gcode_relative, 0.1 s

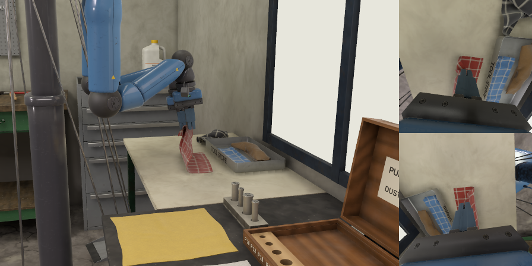R 358 -94 973, 14 -2 -99, -98 12 -14, 2. L 386 136 923, 15 -1 -99, 98 -12 15, 2. Base. Camera -31 -1522 1289, 27 93 -23, 96 -28 1

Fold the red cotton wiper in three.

T1 G91 G1 X8.3 Y-1.1 Z-3.4 A0.0 B0.8 C0.0 S0.1
T2 G91 G1 X7.5 Y-0.9 Z-3.4 A0.3 B0.6 C0.0 S0.3
